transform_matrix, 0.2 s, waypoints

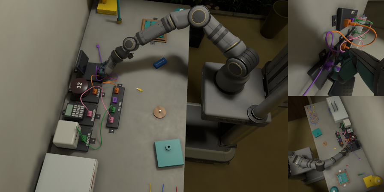R 689 12 38, 78 -17 -60, 10 98 -15, 2, tips 14 28 91, 15 48 93, 5 38 53. Base. Camera 437 622 1047, 2 -44 -90, -99 -12 4
matrix: -0.612 0.097 0.785 0.689 -0.056 0.985 -0.166 0.012 -0.789 -0.145 -0.597 0.038; gripper: 0.002; thumb: 0.014 0.028 0.091; index: 0.015 0.048 0.093; middle: 0.005 0.038 0.053
base: 0.000 0.000 0.000

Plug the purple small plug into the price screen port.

matrix: -0.612 0.097 0.785 0.690 -0.056 0.985 -0.165 0.012 -0.789 -0.145 -0.597 0.038; gripper: 0.000; thumb: 0.015 0.034 0.088; index: 0.017 0.041 0.090
